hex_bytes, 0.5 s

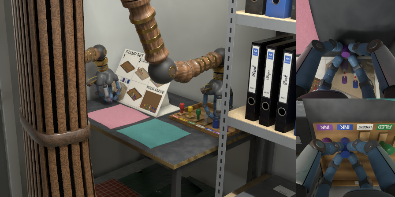R 327 759 1927, -2 100 0, 5 0 100, 19, tips 0 -20 179, 18 -1 179, 1 19 178, -20 0 177. L -201 816 2313, 19 97 17, -98 18 6, 27, tips 0 23 179, 24 0 179, 0 -24 179, -22 0 179. Base. Camera 841, 0 33 94, 100 -1 0

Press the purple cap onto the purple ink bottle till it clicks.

800800800800800800C5280075D8008A180E80F7F889980F76780081A806803816800800800FCA8007C27F87C58007FC8008347FA8298007F67FC7FF800
